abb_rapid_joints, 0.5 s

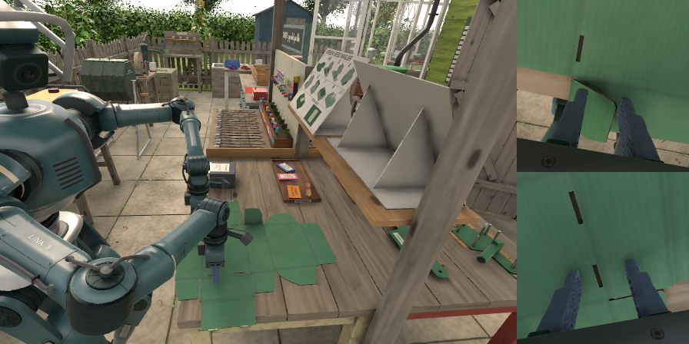R joints 76 32 -91 94 -103 82 -117, 466 -119 31, 0 0 -100, 1 -100 0, 45. L joints 91 27 -107 105 -93 72 -99, 409 67 56, 0 -3 -100, 4 -100 3, 32. Torso joints 426. Base. Camera 498 -664 648, 11 87 -48, 99 -10 5
T_ROB_R: MoveAbsJ [75.5,31.8,-90.9,94.2,-103.2,82.4,-117.4], vmax, fine, tool0;
T_ROB_R: g_MoveTo 44.8;
T_ROB_L: MoveAbsJ [90.7,26.9,-106.9,105.3,-93.5,72.1,-99.2], vmax, fine, tool0;
T_ROB_L: g_MoveTo 31.8;
Set_torso [425.9];
Set_base [0.0,0.0,0.0];

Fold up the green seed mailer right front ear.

T_ROB_R: MoveAbsJ [74.3,47.1,-91.9,111.0,-104.9,81.5,-116.8], vmax, fine, tool0;
T_ROB_R: g_MoveTo 0.3;
T_ROB_L: MoveAbsJ [87.3,28.7,-108.6,92.5,-93.0,69.8,-113.3], vmax, fine, tool0;
T_ROB_L: g_MoveTo 70.3;
Set_torso [424.2];
Set_base [-0.1,0.0,0.0];
